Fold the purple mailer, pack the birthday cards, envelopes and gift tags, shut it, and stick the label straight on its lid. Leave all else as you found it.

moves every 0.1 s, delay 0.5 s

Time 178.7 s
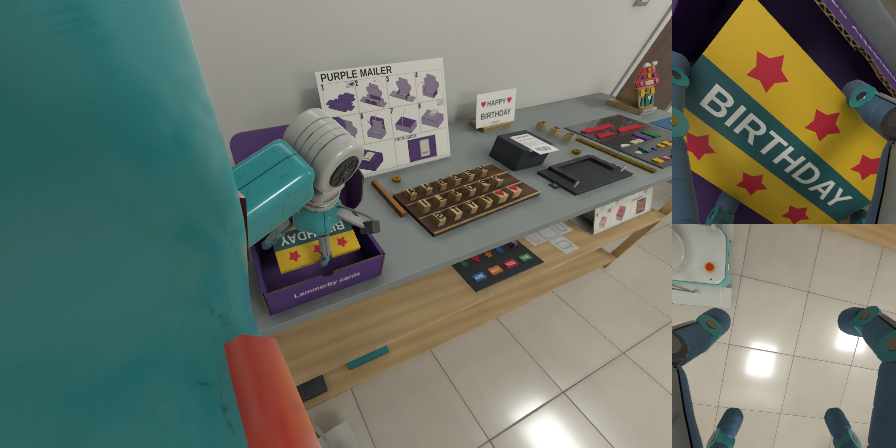C544 R602570217496596529599508486094t500446623i554500623m500553623r446500623e574526136 L488588334486594532535535413099t500557623i580500620m500445623r416500618e442547271 E560544

L500519500491500496500
L500513499492500496500
L500508499494500497500
L500504499
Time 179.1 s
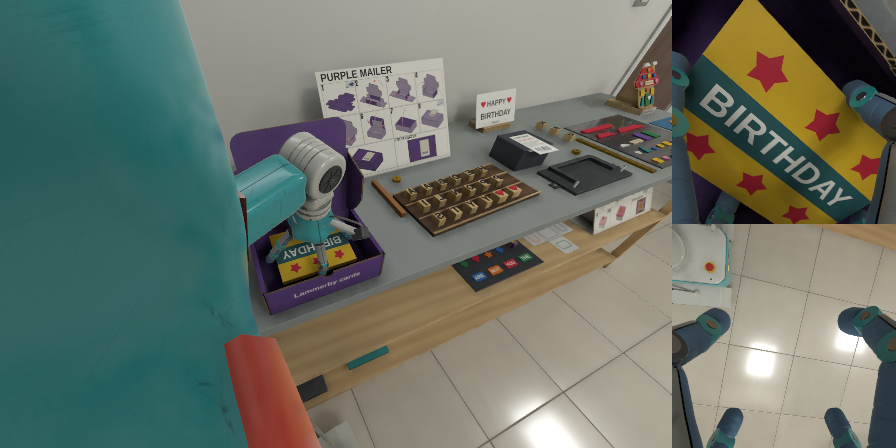C544 R602570217496596529599508486094t500446623i554500623m500553623r446500623e574526136 L488601336493598517537519409099t500557623i580500620m500445623r416500618e442547274 E560544

L500502499499500500500
hold
hold
Lt500485500i497500501m500523499
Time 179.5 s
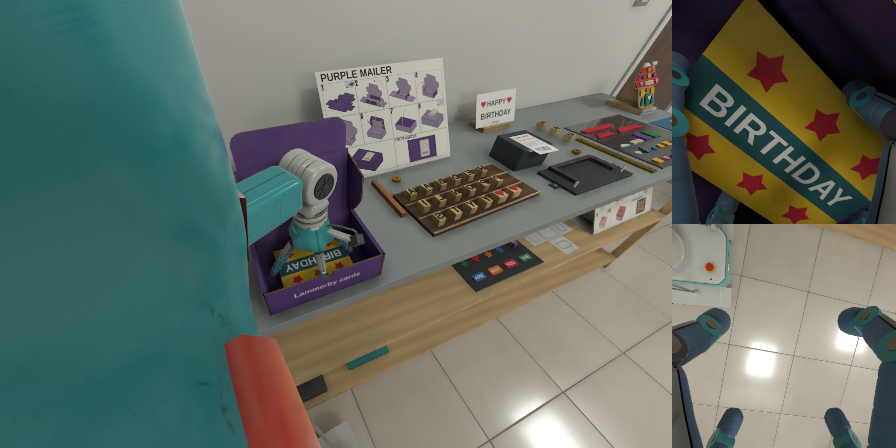C544 R602570217496596529599508486094t500446623i554500623m500553623r446500623e574526136 L488610335498600504538504407099t500557623i580500620m500445623r416500618e443548278 E560544

L499502499t500495500i499500501m500508500
Lt500501500i500500501m500499500
Lt500502500i499500500m500498500
Lt500503500i501500499m500497500
